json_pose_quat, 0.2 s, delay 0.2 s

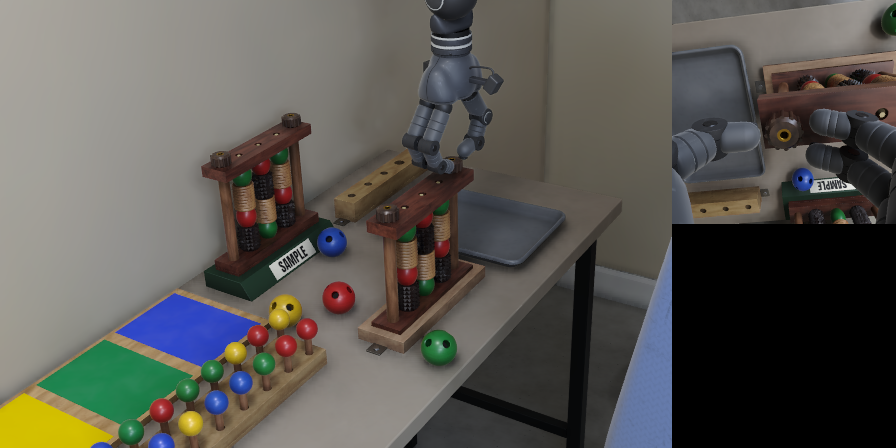R 611 -164 211, 1 1 -100, 3 100 1, 37, tips 0 -30 158, 15 29 160, -15 29 160. Base. Camera -247 945 840, 63 -62 -46, -73 -68 -7
{"arm": {"position": [0.611, -0.164, 0.211], "rotation": [0.004, 0.016, 1.000, 0.003], "gripper": 0.037, "thumb": [0.000, -0.030, 0.158], "index": [0.015, 0.029, 0.160], "middle": [-0.015, 0.029, 0.160]}, "base": [0.000, 0.000, 0.000]}

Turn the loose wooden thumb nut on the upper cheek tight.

{"arm": {"position": [0.612, -0.164, 0.211], "rotation": [0.006, -0.356, 0.934, -0.002], "thumb": [0.000, -0.031, 0.159]}}
